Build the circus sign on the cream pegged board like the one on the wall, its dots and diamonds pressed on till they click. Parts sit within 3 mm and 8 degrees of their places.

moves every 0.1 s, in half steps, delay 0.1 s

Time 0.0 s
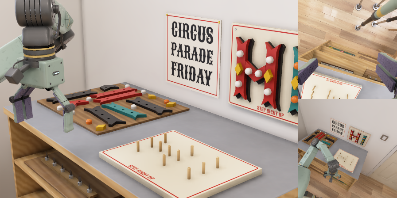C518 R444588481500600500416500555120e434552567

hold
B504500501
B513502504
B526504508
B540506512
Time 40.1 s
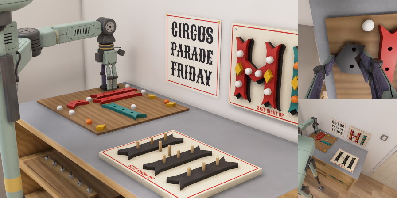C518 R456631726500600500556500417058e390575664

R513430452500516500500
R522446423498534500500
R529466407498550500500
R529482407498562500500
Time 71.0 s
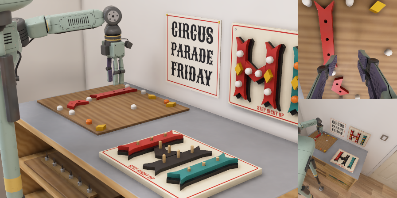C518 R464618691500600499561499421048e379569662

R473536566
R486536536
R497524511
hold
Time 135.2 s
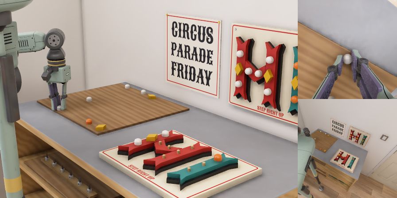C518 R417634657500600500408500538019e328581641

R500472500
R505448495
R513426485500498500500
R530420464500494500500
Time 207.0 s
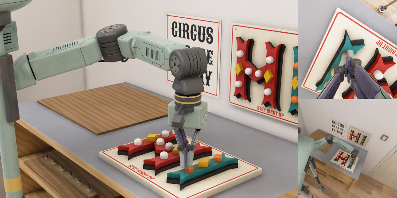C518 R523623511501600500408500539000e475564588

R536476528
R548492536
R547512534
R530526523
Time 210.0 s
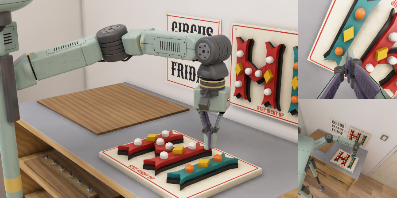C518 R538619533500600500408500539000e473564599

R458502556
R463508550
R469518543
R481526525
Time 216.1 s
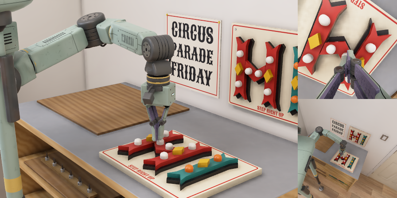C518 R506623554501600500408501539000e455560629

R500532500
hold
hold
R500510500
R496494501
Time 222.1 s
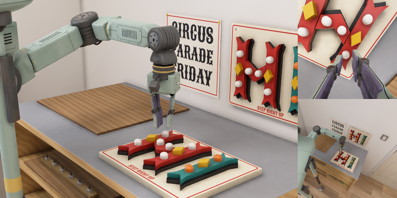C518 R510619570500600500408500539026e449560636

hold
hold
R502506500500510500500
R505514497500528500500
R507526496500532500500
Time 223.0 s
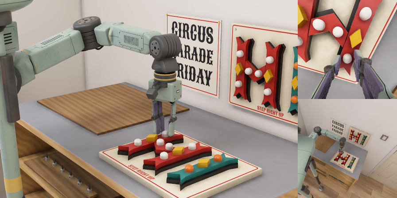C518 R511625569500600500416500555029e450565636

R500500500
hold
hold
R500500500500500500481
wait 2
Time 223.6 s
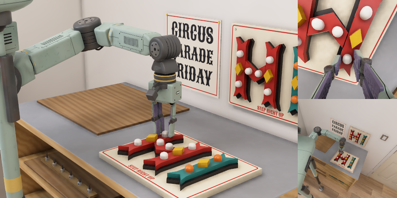C518 R511626569500600500416500554028e450565636

hold
hold
hold
hold
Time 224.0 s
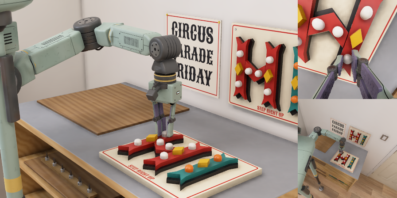C518 R511626569500600500416500554019e450565636

R500498500
R500496500
hold
hold
R500496500500500500510
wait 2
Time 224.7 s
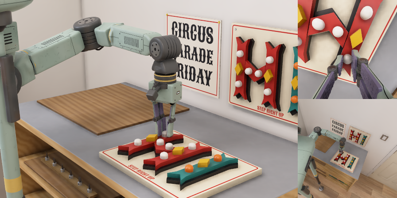C518 R511625569500600500416500554021e450564636

hold
hold
hold
R498488500
R498470499
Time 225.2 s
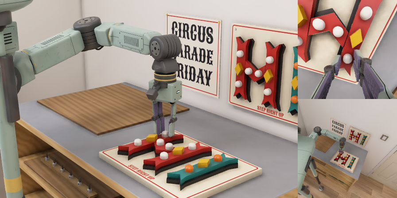C518 R511625569500600500416500554029e450564636

R485462489500490500500
R462472472500476500500
R452494464500468500500
R455514466500472500500
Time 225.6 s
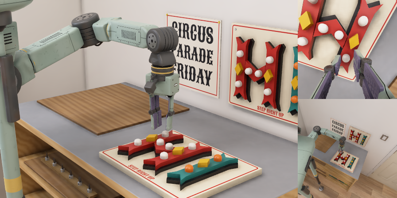C518 R506619565500600500411500545029e449560635

R470528478500480500500
R485534489
R495530497
hold
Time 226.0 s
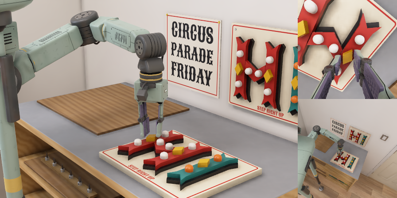C518 R501625562501600500406500534029e449561636

hold
hold
hold
R502500501500500500484
hold
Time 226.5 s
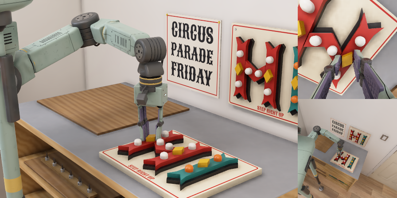C518 R501626562500600500406500535029e449561636

R500500500
hold
hold
hold
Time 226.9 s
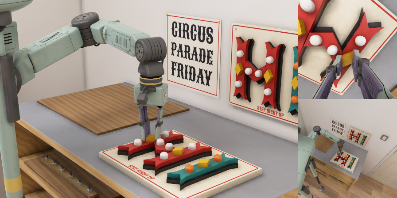C518 R501626562500600500406500535022e449561636

hold
R500496500
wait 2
R500496500500500500510
R500496500500500500508
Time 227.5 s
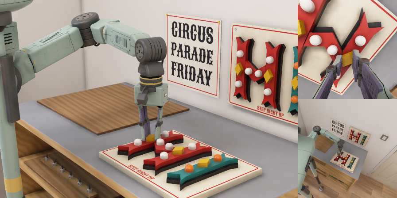C518 R501625562500600500406500535023e449561636

hold
R500500500
R500490500
R498470499
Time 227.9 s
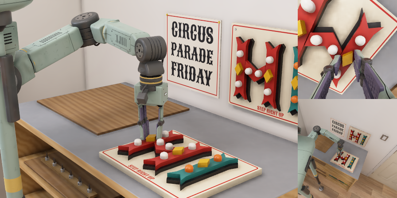C518 R501624562500600500406500535030e449560636

R485462489500502500500
R464472472500504500500
R452494462500506502500
R455514466500506500500
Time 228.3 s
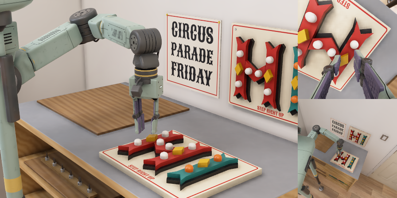C518 R495619557500600500407500537030e449557634

R470528477
R485536489
R497530497
hold
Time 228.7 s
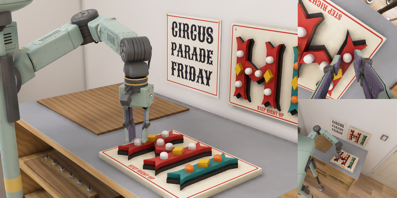C518 R491625554500600500408500538030e450559634

R500504500
hold
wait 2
R500500500500502500480
hold
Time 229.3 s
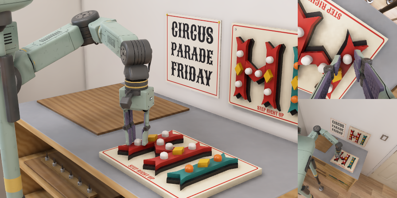C518 R491626554500600500408500539029e450559634

hold
hold
hold
hold
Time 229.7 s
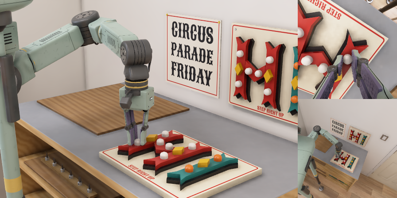C518 R491626554500600500408500539019e450559634

hold
R500498500
R500496500
R500494500
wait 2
R500494500500500500510
hold
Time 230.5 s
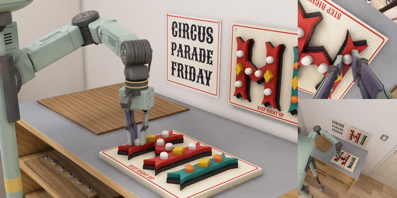C518 R491626554500600500408500539020e450559634

hold
hold
R500492500
R500472500500498500500
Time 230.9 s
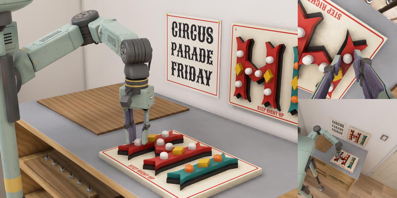C518 R491624554500600500408500539029e450559634

R510464500500482500500e501496498
R525472500500458500500e511508493
R537486499500440502500e515504486
R543494500500432500500
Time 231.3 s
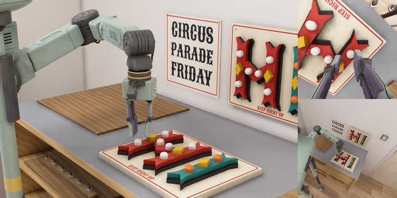C518 R496619554500600500401500515029e451559633

R545500499500432500500
R543502500500432500500
R539508501500438500500e518518489
R531518499500450498500e519534495
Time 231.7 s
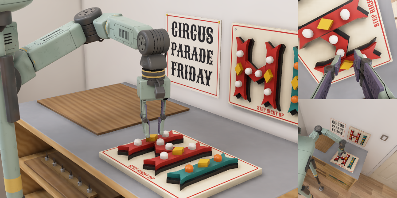C518 R504619554499600500405499468029e454558629

R520530499500468498500
R510534500
R502526500500496500500
R500514500
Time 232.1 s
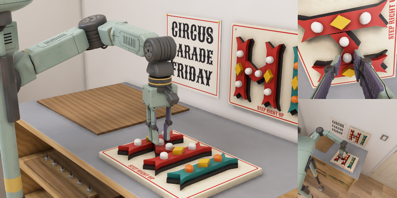C518 R507625554500600500411500454029e456562629

R500504500
hold
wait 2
R500500500500500500481
hold
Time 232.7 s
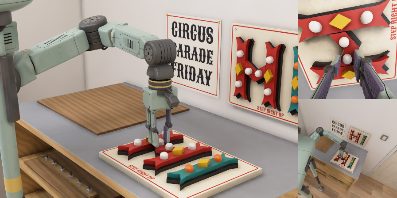C518 R507626554500600500411500454028e456563629

hold
hold
hold
hold
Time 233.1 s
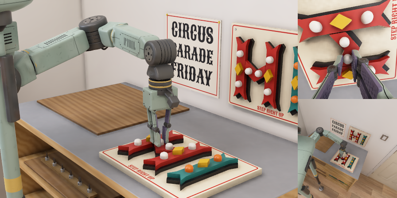C518 R507626554500600500411500454019e456563629

hold
R500498500
R500496500
R500494500
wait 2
R498494499500500500511
hold
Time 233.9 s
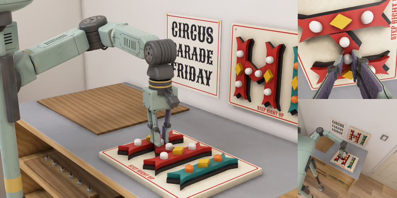C518 R507625554500600500411500454021e456563629

hold
hold
R502492501
R502474500
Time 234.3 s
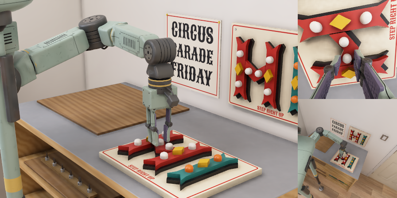C518 R507625554500600500411500454030e456562629

R509464487
R523472468
R529492460
R528514464
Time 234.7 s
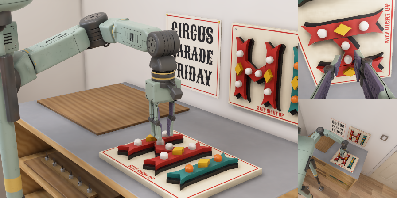C518 R511619549500600500411500454030e460560623

R517530477
R508536490
R501526498
R500514500
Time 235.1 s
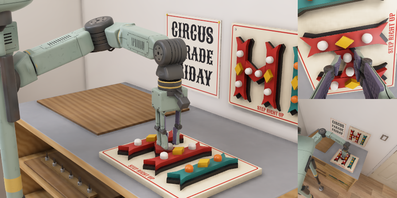C518 R513625546499600500411500454030e462563620

hold
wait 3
R500500500500500500480
hold
hold
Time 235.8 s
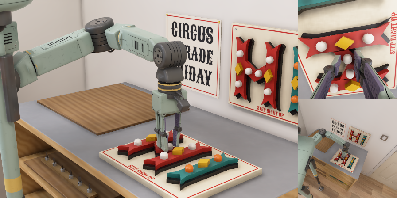C518 R513626546500600500411500454028e462563621

hold
hold
hold
hold
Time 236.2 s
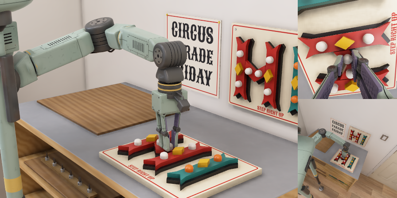C518 R513626546500600500411500454019e462563621

hold
R498498500
R498496500
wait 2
R500496500500500500510
hold
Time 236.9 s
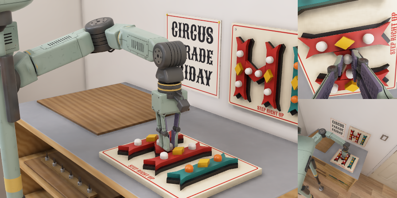C518 R513626546500600500411500454020e462563621

R500496500
hold
R500490500
R500474500
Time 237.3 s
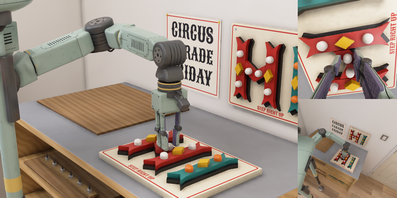C518 R513625546500600500411500454029e462563621

R512464499500496500500
R533472500500490500500
R555484499500482500500
R568496500500478500500
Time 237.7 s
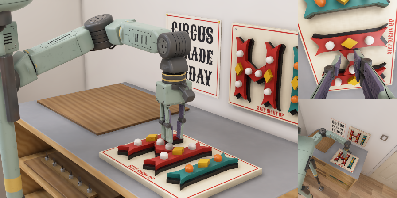C518 R517619546500600500413500450029e463561619

R564508499502480500500
R545522499502486500500
R522530499
R508534500500498498500
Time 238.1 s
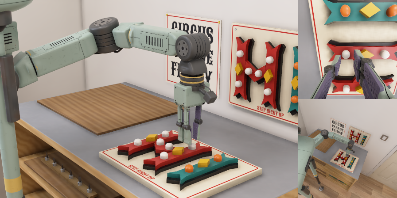C518 R529622546499600501420500440029e467563611

R502526500
hold
R500502500
hold
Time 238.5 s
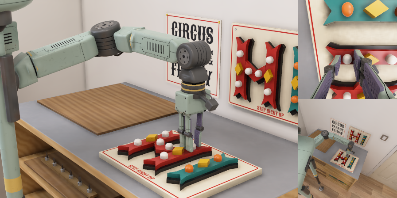C518 R529626546500600500420500440029e468565612

hold
R500500500500500500481
hold
hold
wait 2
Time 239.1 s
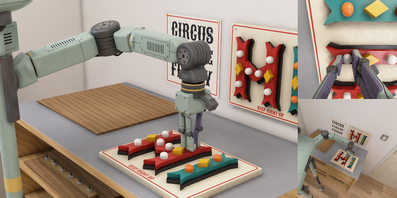C518 R529626546500600500420500440020e468565612

hold
hold
hold
R500498500
R500496500
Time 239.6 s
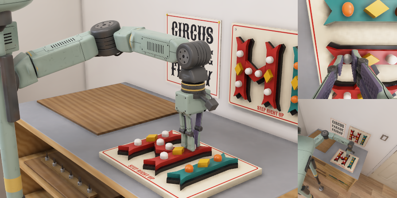C518 R529626546500600500420500440019e468565612

hold
R500494500
hold
hold
R500494500500500500510
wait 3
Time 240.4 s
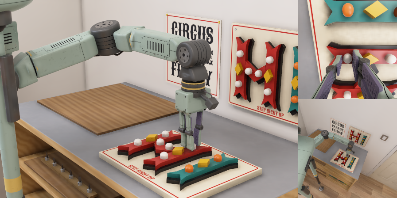C518 R529625546500600500420500440029e468564612

hold
hold
R498490499500498500500
R498470499500494500500
R492462494500478500500
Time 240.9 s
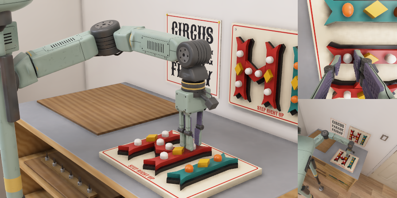C518 R529624546500600500421500439029e467563612

R485472489500452500500
R477488483500434500500
R475496481500428500500
R475500481500428500500
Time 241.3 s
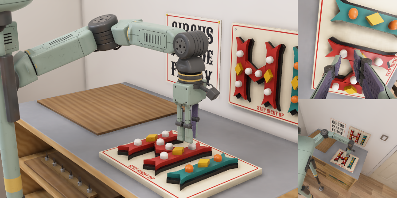C518 R525619543500600500447500415029e466558611

R474502479500428500500e498496500
R475508481500430500500e503514505
R478518485498440500500
R485526491498456500500
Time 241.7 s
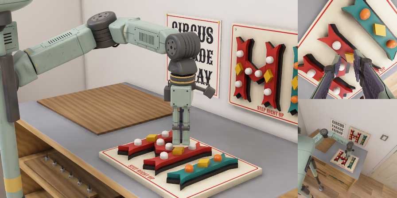C518 R520620539500600500494500400029e466559612

R495534495
R500528498
R500516500500500500500
hold
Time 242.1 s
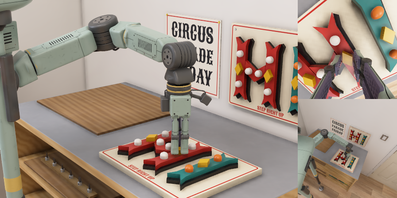C518 R519626538500600500508500400029e467561612

hold
hold
R500500500500500500484
hold
hold
